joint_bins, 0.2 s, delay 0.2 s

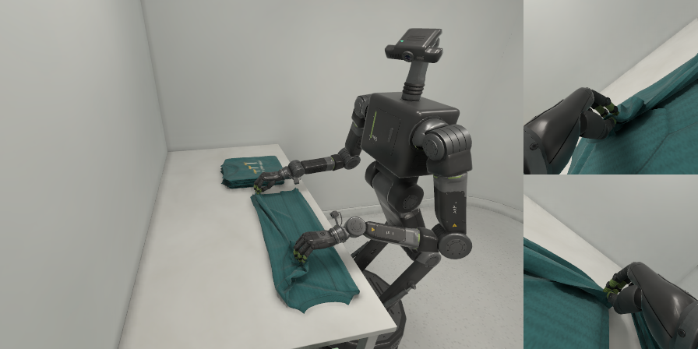R joints -6 20 -5 98 -1 -21 21, 490 -283 37, 55 0 -84, 84 0 55, 0, tips 12 49 120, 23 54 125, 3 58 125, -12 50 122, -27 52 109. L joints -13 18 -21 111 -35 -34 50, 426 176 46, 54 0 -84, -84 0 -54, 0, tips 15 -48 121, 28 -53 124, 4 -58 126, -12 -50 122, -28 -53 109. Torso joints 391. Base. Camera 704 867 784, -17 -86 -48, -98 19 0

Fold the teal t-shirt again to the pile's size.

128 127 128 127 127 130 128 0 128 128 128 128 128 128 128 128 128 128 128 128 128 128 128 127 127 128 127 127 129 129 0 128 128 128 128 128 128 128 128 128 128 128 128 128 128 128 128 128 128 128
